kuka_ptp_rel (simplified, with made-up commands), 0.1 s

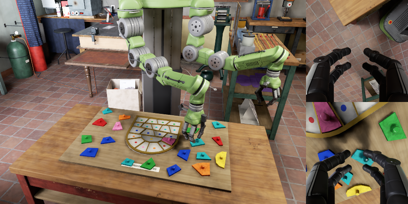R joints -26 30 46 23 137 124 32, 586 54 59, 0 0 -100, -66 75 0, 25, tips 18 -21 147, 18 21 147, -18 20 146, -18 -20 146. L joints 43 -13 85 41 63 -151 59, 394 492 106, 0 -1 -100, -77 -64 0, 26, tips 18 21 147, 18 -21 147, -18 -21 147, -18 21 147. Torso joints 743. Base. Camera 1410 -205 716, -87 8 -49, 10 99 -1

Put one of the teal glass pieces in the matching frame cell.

R: PTP_REL {A1 -0.66, A2 2.31, A3 -2.95, A4 -0.43, A5 0.98, A6 -1.68, A7 1.62}
L: PTP_REL {A1 -0.06, A2 -0.18, A3 0.16, A4 0.06, A5 0.02, A6 -0.05, A7 0.09}
L: GRIP(25.9)
